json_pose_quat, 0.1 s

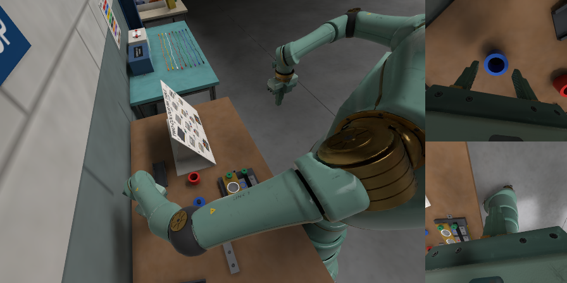R 376 -156 233, 0 0 -100, -35 -94 0, 0. L 458 485 66, -1 1 -100, 27 -96 -1, 66. Base. Camera 56 500 806, 51 -41 -76, -71 -70 -10
{"right": {"position": [0.376, -0.156, 0.233], "rotation": [0.000, 0.984, -0.177, 0.001], "gripper": 0.000}, "left": {"position": [0.458, 0.485, 0.066], "rotation": [0.003, -0.991, -0.136, 0.004], "gripper": 0.066}, "base": [0.000, 0.000, 0.000]}

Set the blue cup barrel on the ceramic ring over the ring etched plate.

{"right": {"position": [0.375, -0.156, 0.233]}, "left": {"position": [0.458, 0.484, 0.052], "rotation": [0.004, -0.991, -0.137, 0.003]}}
